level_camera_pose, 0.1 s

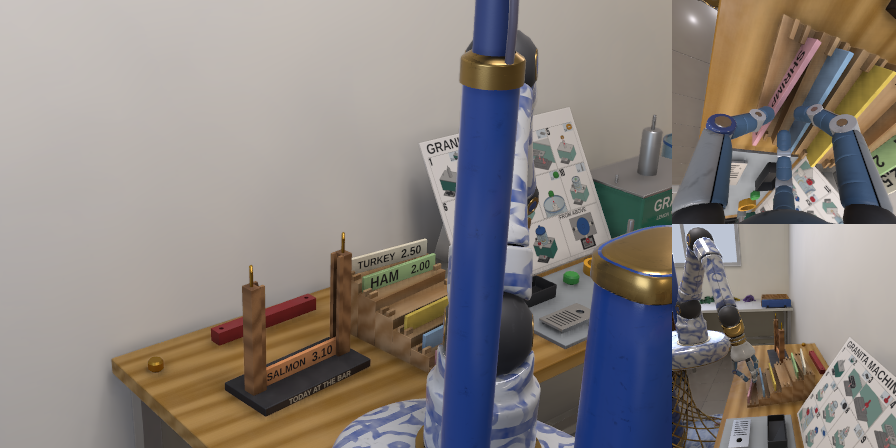R 247 792 1499, -14 97 20, -54 -24 80, 27, tips 0 -21 146, 19 11 147, -19 11 147. Base. Camera 865, 0 38 92, 100 -1 0
R562698625486597520446476580027t500500500i500500500m500500500 B500500500

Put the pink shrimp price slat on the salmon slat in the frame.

R562699625486597520446476580027
